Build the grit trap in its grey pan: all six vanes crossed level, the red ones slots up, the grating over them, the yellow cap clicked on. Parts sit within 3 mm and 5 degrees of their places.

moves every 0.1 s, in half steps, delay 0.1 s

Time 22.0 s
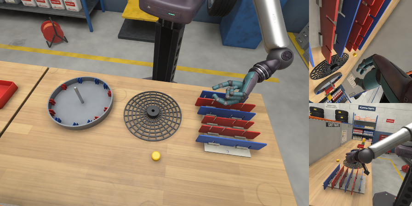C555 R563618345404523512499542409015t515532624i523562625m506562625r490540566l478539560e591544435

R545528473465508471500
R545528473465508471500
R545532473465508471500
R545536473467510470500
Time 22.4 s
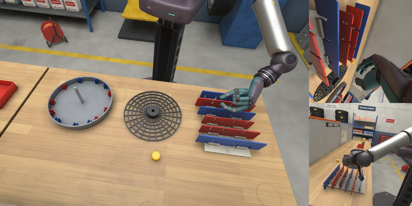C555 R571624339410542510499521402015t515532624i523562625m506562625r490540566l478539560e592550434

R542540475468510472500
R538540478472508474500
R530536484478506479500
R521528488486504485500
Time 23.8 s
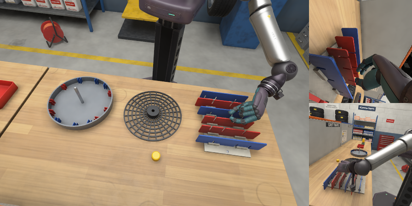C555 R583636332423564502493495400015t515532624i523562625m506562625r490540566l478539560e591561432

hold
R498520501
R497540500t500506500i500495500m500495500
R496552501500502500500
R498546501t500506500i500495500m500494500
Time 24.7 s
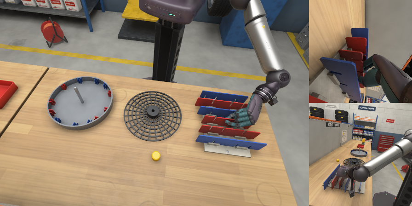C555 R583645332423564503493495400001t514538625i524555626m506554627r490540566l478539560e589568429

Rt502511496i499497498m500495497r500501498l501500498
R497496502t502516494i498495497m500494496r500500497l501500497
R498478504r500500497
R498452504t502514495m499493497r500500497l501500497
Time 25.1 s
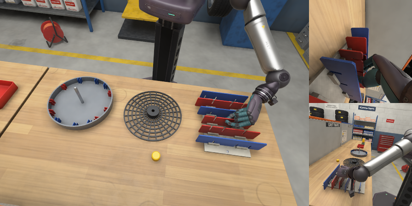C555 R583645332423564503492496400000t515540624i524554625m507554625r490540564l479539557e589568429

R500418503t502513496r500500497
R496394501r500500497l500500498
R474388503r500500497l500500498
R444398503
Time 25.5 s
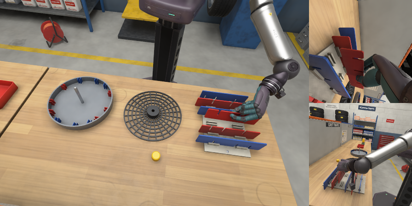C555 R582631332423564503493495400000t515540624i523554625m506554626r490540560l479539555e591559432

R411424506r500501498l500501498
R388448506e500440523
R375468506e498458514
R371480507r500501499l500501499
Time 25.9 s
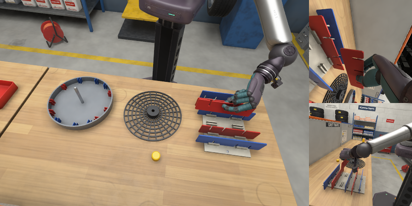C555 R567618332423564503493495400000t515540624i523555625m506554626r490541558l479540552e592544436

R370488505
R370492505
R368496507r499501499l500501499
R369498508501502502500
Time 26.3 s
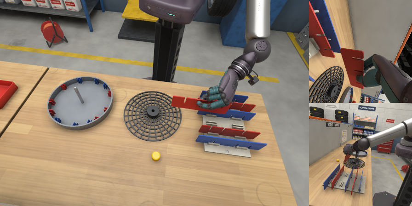C555 R546616333423564503493495400000t515540624i523555625m506554626r490541557l478541552e590538437

R369498508
R371498507
R371498507
R370496505
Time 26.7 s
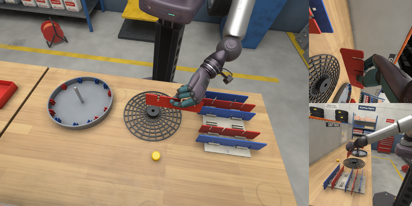C555 R520616334423564504492496400000t515540624i523555625m506554626r490542556l478542551e587537432

R368496507
R369498508
R369498508
R371498507
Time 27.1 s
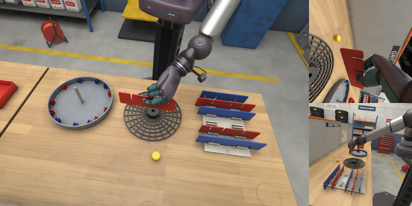C555 R496616334423564504492496400000t515540624i523555625m506554626r490542556l478542551e582537423

R371498507
R371498507
R369498508
R371498507
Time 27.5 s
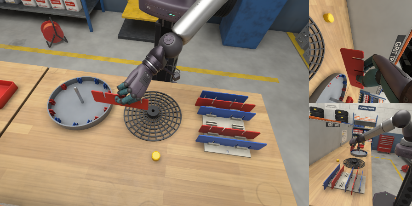C555 R476616335423564504492496400000t515540624i523555625m506554626r490542556l478542551e573538413

R371498507
R371498507499502498500
R369498508
R371500507
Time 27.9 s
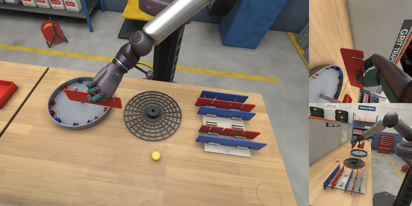C555 R450616336423564505491496400000t515540624i523555625m506554626r490542556l478542551e559540402

R375512506500500500500
R387532507e413548457
R419562507
R455584504
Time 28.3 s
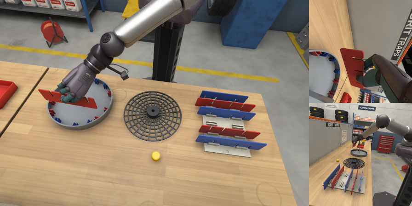C555 R428620337423564505490497401000t515540624i523555625m506554626r490542556l478542551e541542393

R484580502
R495560504
R498532504t501513495r500501499
hold
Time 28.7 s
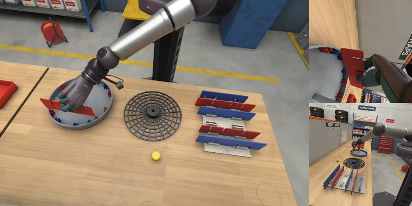C555 R425633337423564505491497401000t515540624i523555625m506554626r490542556l478542551e538557390

hold
hold
R502512503501496502500
R501526504504492502500
R501538504
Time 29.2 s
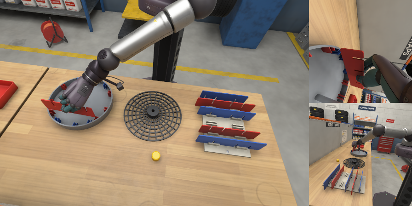C555 R425634337423564505491496400000t514540624i523555625m506554626r490543556l478542551e538560390

R500540503
R500542503
R500542503
R500528503
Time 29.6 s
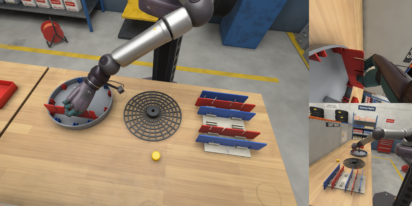C555 R425642337423563503494498400000t514540624i523555625m506554626r490543556l478542551e538568391

hold
hold
hold
R500500503
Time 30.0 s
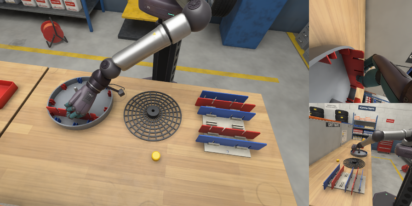C555 R425645337423563503494498400000t514540624i523554625m506554626r490543556l478542551e538571391

hold
Rt501506498i500497499m500496498
R500498503t501500500i500499500m500499500
R500496503t500498500i500502500m500502500
Rt500496500i500504500m500505500
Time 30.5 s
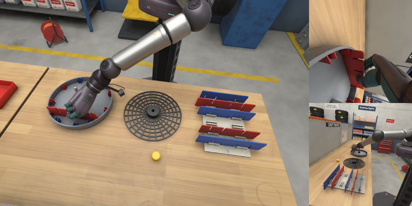C555 R425645337423563503494498400001t514538625i524555626m506554626r490543556l478542551e538571391

R498484504t500493500i500508500m500509500r500499502l500499501
R498462504i500506500m500507500r500498506l501497503
R502430503r500499504l500499504
R510402503499500498500t501499500r500497504l501499503
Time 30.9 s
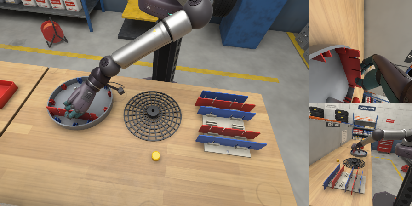C555 R425643337423563503494498400015t514532625i524562626m506562626r490541558l478540552e538569391

R533396507498500491500r500498504l500501504e512376509
R569412510498500481500l501499504e520358522
R602440514497500474500m500499500l501499504e528358536
R619464516498500471500r500501501e526368543
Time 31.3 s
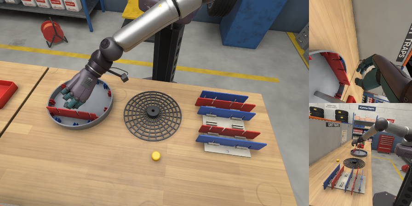C555 R433625338427568502494497400017t515531625i524562626m506563626r490539564l478539558e541548392

R628482517497502470500r500501501
R629490516497502467500r500501501
R628494517497502467500r500501501
R628494517497500467500
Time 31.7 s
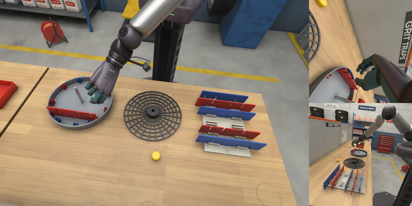C555 R454622340439579501493496400016t515531625i524562626m506562626r490540565l479539560e546527400

R629496519495500468500
R628498517495500468500
R628498517497502467500
R628496517497502467500
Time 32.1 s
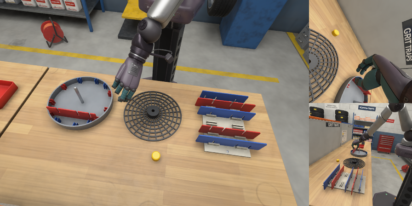C555 R478622343456590499492495400016t515531625i524562626m506562626r490540566l479539560e548513409

R628496517497500467500
R628498517497500467500
R628498517495500468500
R628498517495502468500
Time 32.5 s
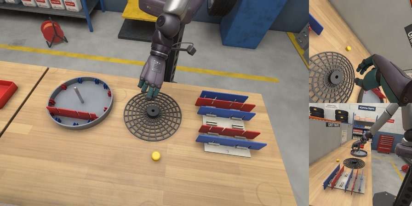C555 R504622345477597497491495401016t515531625i524562626m506562626r490540566l479539560e547503417

R628498517495502468500e515480532
R626498518497500467500e513484530
R626498518497500467500e515488526
R628498517495500468500e518492524
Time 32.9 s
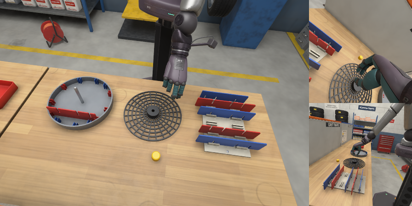C555 R525622348494600495489494401016t515531625i524562626m506562626r490540566l479539560e550499423

R628498517495502468500e520496520
R628502517495500468500e526502517
R626506518494500467500
R626514518495500468500
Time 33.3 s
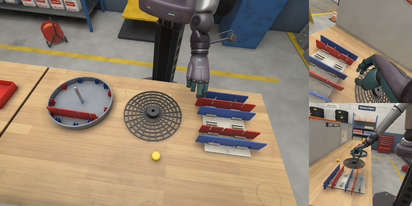C555 R552622350517598492487494401016t515531625i524562626m506562626r490540566l479539560e554498427

R622524516495502468500
R616538516495500471500
R591550513496500475500
R559556510498500484500
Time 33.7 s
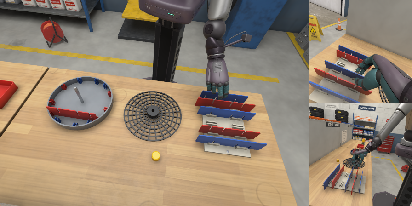C555 R573626352533594489486494401016t515531625i524562626m506562626r490540566l479539560e561503428

R528544506
R509526505
hold
R500500503
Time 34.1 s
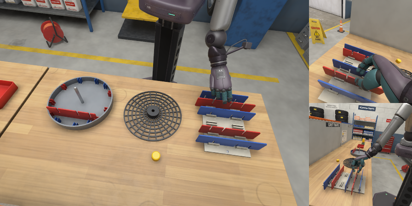C555 R581634354539591488485494401016t515531625i524562626m506562626r490540566l479539560e567511425

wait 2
R498518504
R497540505499500498500t500506500i500495500m500494500e520538487
R497550505e525548483
R498546504t500506500i500494500m500494500
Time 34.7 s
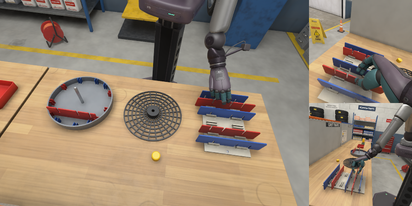C555 R581636354539591488485494401016t515531625i524562626m506562626r490540566l479539560e568514424

R500528503t500505500i500494500m500494500
Rt500505500i500494500m500494500
Rt500502499i500498499m500498499
Rt500507497i499498498m500497497r500500499l500500499
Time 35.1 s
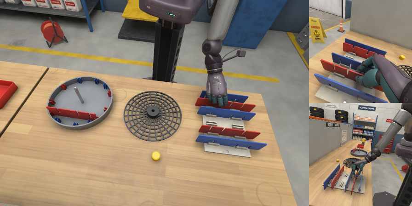C555 R581644354540591488485493401001t515538625i524554626m507554627r490540566l479539560e571519422

Rt501512495i499496498m499495496r500500497l500500497
R498496501t501514495i499495498m499494496l501500497
R497476502t501512496r500500497
R497450502m500493497r500500497l501501497
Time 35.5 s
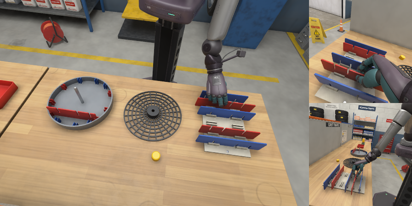C555 R581644354540591488485493401000t515539624i524554625m506554625r490540563l479539557e571519422

R498416501
R494394502r500500497l500500498
R471390502r500501497l500500498
R443400502e423416528
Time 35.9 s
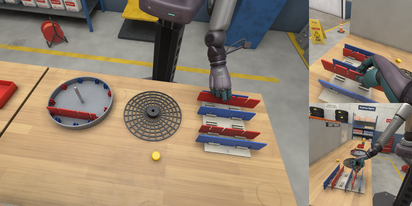C555 R581634354540591488485493401000t515539624i524554625m507554625r490540560l479540555e566509426

R410426499e412434508
R389450498m499494497r500501498l500501499e407450491
R376470498e404464478
R372482499e405474476
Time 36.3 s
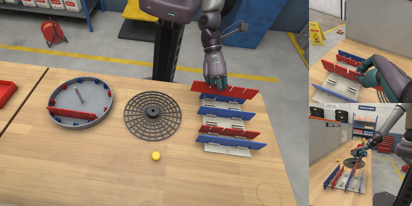C555 R567617354540591488485493401000t515539624i524554625m507554625r490541558l479540553e551496429

R370490500r499501499l500501499e409484475
R370494500e412490475
R369496501e416494477
R370496500502502499500e420498479
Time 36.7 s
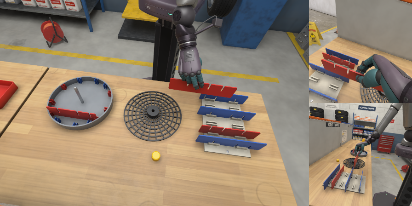C555 R544615353540591488485493401000t515539624i524554625m507554625r490542556l478541551e534492424

R369498501
R368498499
R368500499
R370500500e435514482
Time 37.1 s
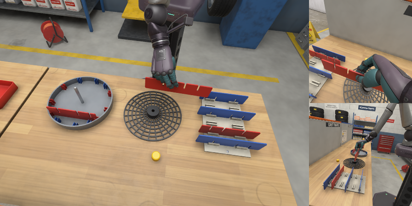C555 R520615352540591488484494401000t515539624i524554625m507554625r490542556l478541551e520492421

R370500500e441518483
R370498500e442520482
R368498499
R369498501
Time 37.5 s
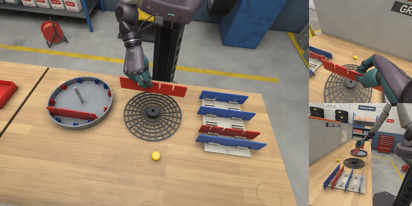C555 R500615352540591488484494401000t515539624i524554625m507554625r490542556l478541551e508495418

R369500501
R370500500
R370500500
R369498498500502500500
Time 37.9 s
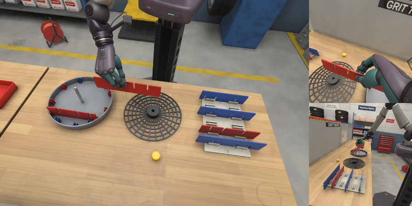C555 R474615351540591488484494401000t515539624i524554625m507554625r490542556l478541551e497500415

R370498500
R370498500
R370498500
R370502500
